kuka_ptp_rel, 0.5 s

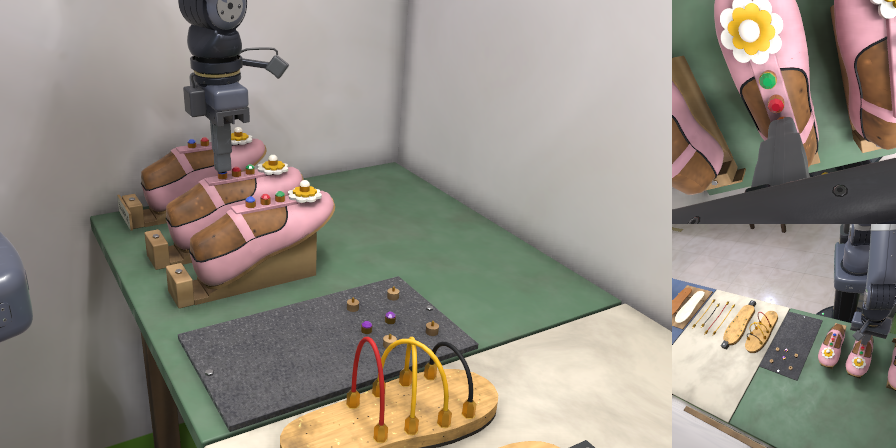R joints 0 37 95 0 47 16, 485 0 140, 1 0 -100, -28 -96 0, 0. Torso joints 549. Camera -64 -781 508, 64 63 -44, 71 -70 2

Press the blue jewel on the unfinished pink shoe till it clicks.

PTP_REL {A1 -0.03, A2 -0.67, A3 -0.05, A4 -0.04, A5 0.72, A6 0.05}
GRIP(21.4)
